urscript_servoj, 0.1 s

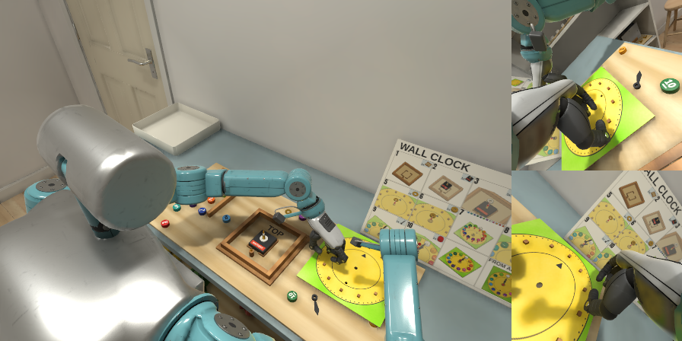R joints 51 49 -32 99 43 -75 28, 597 -337 57, 0 -1 -100, 100 0 0, 10, tips 17 29 106, 18 65 108, 6 43 74. L joints 83 -13 -73 50 83 -62 -34, 515 -191 55, 1 -1 -100, -1 100 -1, 14, tips 17 -26 107, 17 -68 108, 6 -43 74. Torso joints 226. Base. Camera -8 -421 801, 58 52 -62, 64 -77 -4
servoj([0.8975, 0.8554, -0.5606, 1.7221, 0.7508, -1.3142, 0.4868]) # right
rq_move(228) # right
set_thumb([0.017, 0.029, 0.106]) # right
set_index([0.018, 0.065, 0.108]) # right
set_middle([0.006, 0.043, 0.074]) # right
servoj([1.4533, -0.2335, -1.2722, 0.8755, 1.4431, -1.0777, -0.5992]) # left
rq_move(218) # left
set_thumb([0.017, -0.026, 0.107]) # left
set_index([0.017, -0.068, 0.108]) # left
set_middle([0.006, -0.043, 0.074]) # left
set_torso([0.226])
set_base([0.000, 0.000, 0.0000])

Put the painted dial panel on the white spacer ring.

servoj([0.8605, 0.8480, -0.5683, 1.7004, 0.7269, -1.2524, 0.4785]) # right
rq_move(229) # right
set_index([0.017, 0.065, 0.108]) # right
set_middle([0.006, 0.044, 0.075]) # right
servoj([1.4524, -0.2361, -1.3471, 0.8395, 1.5050, -1.0167, -0.6298]) # left
set_thumb([0.017, -0.027, 0.107]) # left
set_index([0.017, -0.067, 0.108]) # left
set_middle([0.006, -0.043, 0.075]) # left
